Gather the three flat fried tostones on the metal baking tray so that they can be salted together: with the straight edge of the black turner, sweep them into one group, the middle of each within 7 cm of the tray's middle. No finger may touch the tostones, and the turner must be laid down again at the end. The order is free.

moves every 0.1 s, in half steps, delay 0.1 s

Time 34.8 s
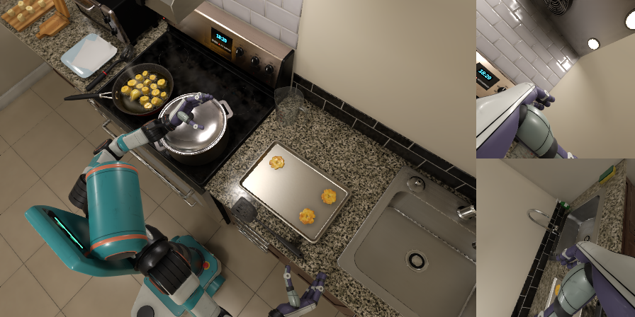C566 R529740263517498598593533485093t515490622i521603619m504605623r487605619l472601598e455805225 L450725397594489469474535410093t515510622i521397619m504395623r487394619l472398598e333788390

hold
R500496500 L499496499
R499490499e495488491 L499488499e509502492
R499480499e490476485 L499478499e514498485
R499470499e488466487 L499470499e512488484
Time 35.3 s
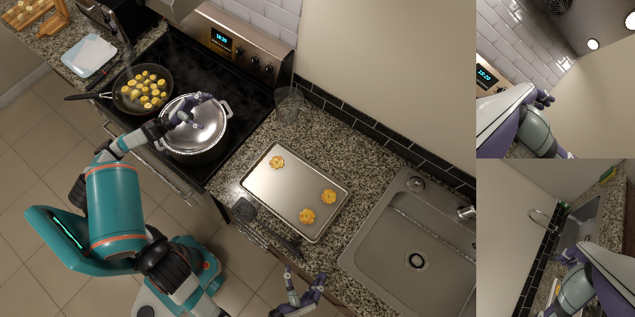C566 R529738263517497598593533484093t515490622i521603619m504605623r487605619l472601598e454802223 L450723397594489469474535410093t515510622i521397619m504395623r487394619l472398598e335788389

R499464499e489460488 L500464500e512478484
R500456500e494454487 L500456500e512472487
R500448500e500450484 L499448499e515468492
R499450499e501452486 L500450500e512466492
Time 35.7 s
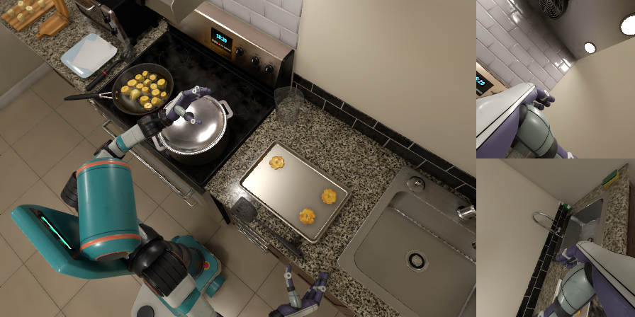C566 R529728263517498598593533485093t515490622i521603619m504605623r487605619l472601598e453792220 L450713397594489469474535410093t515510622i521397619m504395623r487394619l472398598e338782386

R500454500e498454489 L500454500e510466491
R500456500e496456493 L499458501e508466491
R499458499e495458494 L500458500e505466490
R500458500e495458494 L500458500e506464492
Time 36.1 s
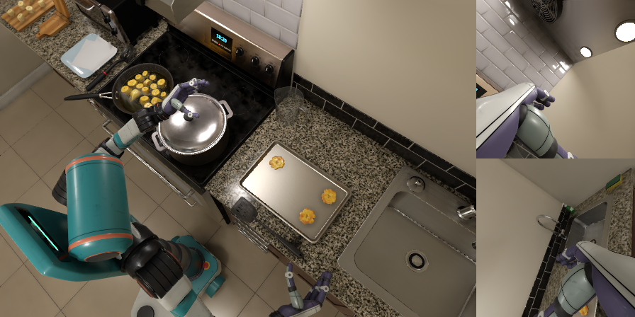C566 R529718263517497598593533485093t515490622i521603619m504605623r487605619l472601598e453782218 L450703397594489469474535410093t515510622i521397619m504395623r487394619l472398598e340774384

R500458500e498456494 L499458499e506464492
R500460500e496458496 L499460499e505466490
R500460500e496458496 L500460500e506464492
R500456500e498456494 L500456500e507464493
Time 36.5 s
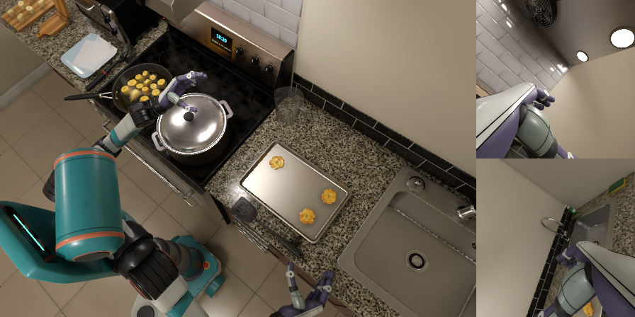C566 R529709263517498598593533485093t515490622i521603619m504605623r487605619l472601598e452772217 L450694397594489469474535410093t515510622i521397619m504395623r487394619l472398598e341766382

R499458499e496458496 L500458500e505464493
R499460499e496458496 L500460500e505464493
R500458500e498458494 L500458500e506464495
R500460500e496458496 L500460500e505466493
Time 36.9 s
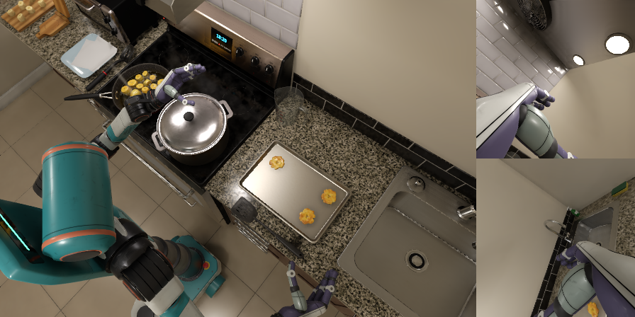C566 R529700263517498598593533485093t515490622i521603619m504605623r487605619l472601598e451762215 L450685397594489469474535410093t515510622i521397619m504395623r487394619l472398598e342758381

R500462500e495460497 L500462500e503466492
R499458501e498458494 L497458500e506466492
R499458501e498458494 L499458499e507466493
R500460500e496458496 L501460499e507466493
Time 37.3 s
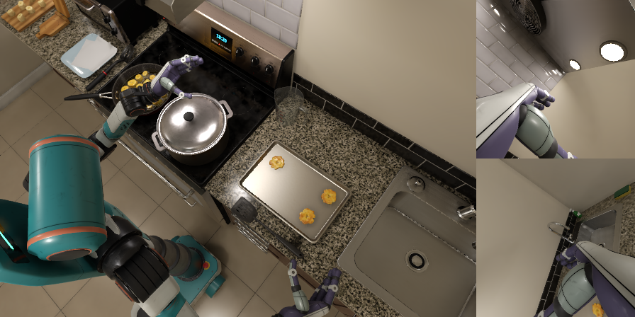C566 R529691263517498598593533484093t515490622i521603619m504605623r487605619l472601598e451753214 L450676397594489469474535410093t515510622i521397619m504395623r487394619l472398598e344750380

R500460500e496458496 L500460500e507466493
R499460499e496458496 L499460501e506466492
R499460499e496458496 L499460499e508466491
R496462496e492458497 L495462494e505468488
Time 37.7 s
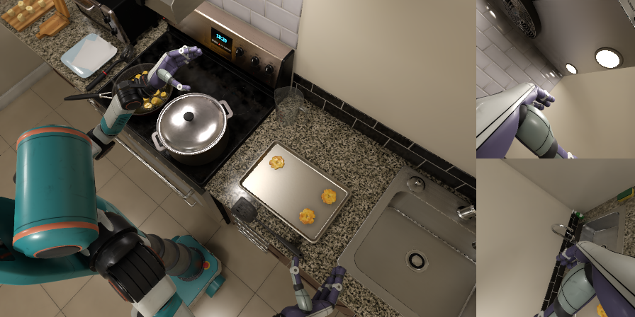C566 R529682264517498599593533485093t515490622i521603619m504605623r487605619l472601598e450743213 L450667398595490469474535410093t515510622i521397619m504395623r487394619l472398598e345742378

R496470496e487464498 L496470496e502472485
R499482499e489476497 L503482500e506484486
R501492501e495488497 L505492503e510496491
R501496499e500496497
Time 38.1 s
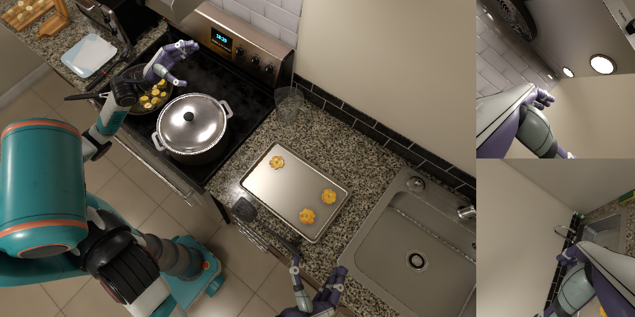C566 R529678264517498598593533485093t515490622i521603619m504605623r487605619l472601598e448738213 L451663397594490469474535410093t515510622i521397619m504395623r487394619l472398598e346739375

hold
hold
L497498503
R501500504
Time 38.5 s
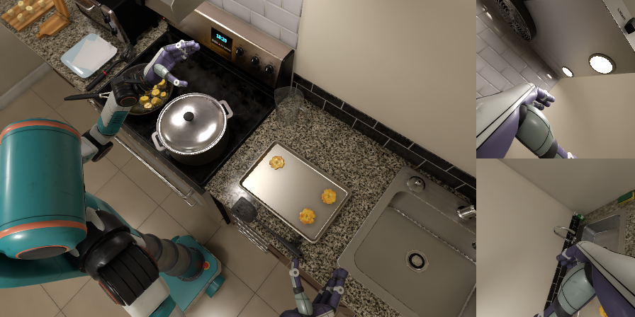C566 R529678263517498598593533484093t515490622i521603619m504605623r487605619l472601598e448738212 L451663397594489469474535410093t515510622i521397619m504395623r487394619l472398598e347739375

hold
R497498497i501500500r500490503l500497501
Ri502500500m501500500r500466500l501481506
Ri502500500m502500500r502439482l505454501
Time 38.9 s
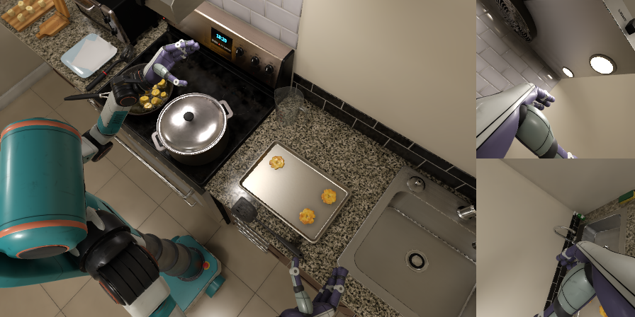C566 R529678263517497598593533485093t515490622i522603619m504605623r487591623l472595601e448738212 L450663397594489469474535410093t515510622i521397619m504395623r487394619l472398598e347739375

Rm502500500r504441460l509440479
Rr505467465l509454468
R499498499r502489480l506479476 L499498499
Rr500498492
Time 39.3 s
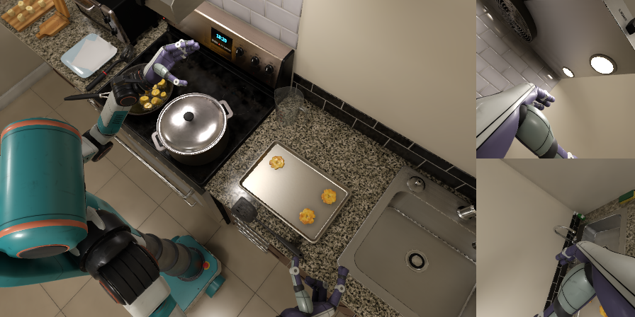C566 R529678263517497598593533485093t515490622i523603619m506605623r491534585l481534577e448738212 L450663397594489469474535410093t515510622i521397619m504395623r487394619l472398598e347739375

R500500500r500497493l501499495
R499498501r500499495l501499495
R498496507506496500500r500499497
R495492515513492502500e500500500
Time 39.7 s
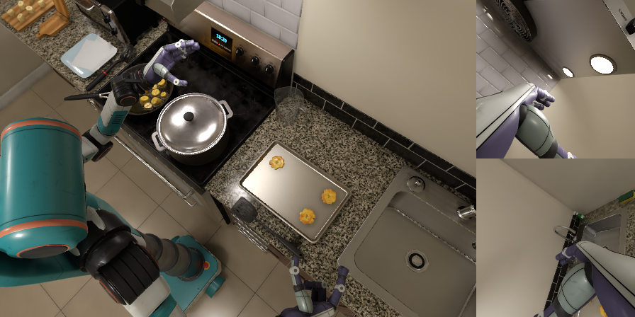C566 R529677264516496599593533486093t515490622i523603619m506605623r491532579l481532571e448738213 L450663397594489469474535410093t515510622i521397619m504395623r487394619l472398598e347739375

R491488526521488505500e496500496
R487482533528484507500r500500499e496500498
R482476537535480512500e497502503
R481472541543478518500e496504504
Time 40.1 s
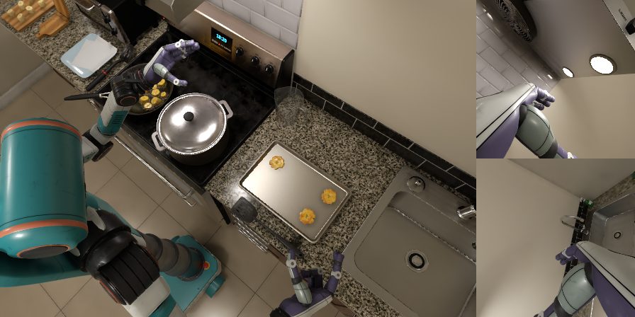C566 R526673271505477597592540505093t515490622i523603619m506605623r491532578l481532571e447738213 L450663397594489469474535410093t515510622i521397619m504395623r487394619l472398598e347739375

R481468541551474521500e494504502
R481466536558472526500e493504504
R486466526564470536500e493506504
R493468519570466545500e493506504
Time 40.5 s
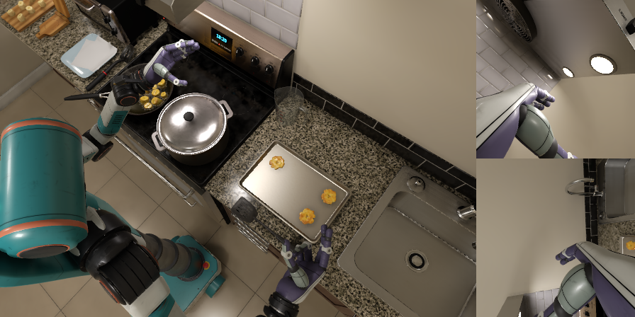C566 R521664278496437578577548542093t515490622i523603619m506605623r491532578l481532571e446739213 L450663397594490469474535410093t515510622i521397619m504395623r487394619l472398598e347739375

R505474512573466553500e491506505
R518484503576466561500e490506506
R533504498578466573500e487506506
R547528496577466581500e486506505 L500500500
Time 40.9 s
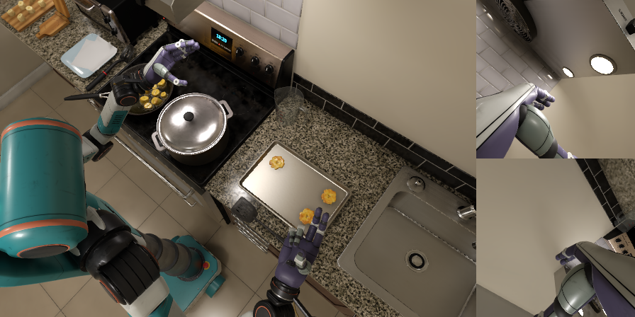C566 R527660278520407532538537585093t515490622i523603619m506605623r491532578l481532571e444740215 L450663397594489469474535410093t515510622i521397619m504395623r487394619l472398598e347739375

R560554498577468590500e486506505
R568586507575470597500e487506503
R563618519572472605500
R552650534566472610500
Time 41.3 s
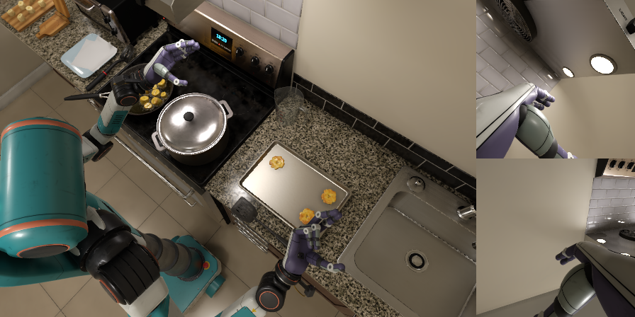C566 R543680279578438495503495600093t515490622i523603619m506605623r491532578l482532571e441742216 L451663397594490469474535410093t515510622i521397619m504395623r487394619l472398598e347739375

R531674547561476614500
R509682546550488611500
R490670528535504597500e478516520
R481650517522514582500
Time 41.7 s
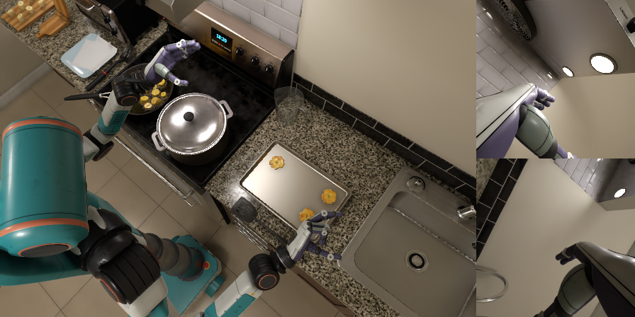C566 R547722286598517492515461591093t515490622i523603619m506605623r491532578l482532571e436744219 L451663397594489469474535410093t515510622i521397619m504395623r487394619l472398598e347739375

R473634518514516573500
R465624521510516569500
R452612518508514563500e490514528
R442598516506514558500e490510522
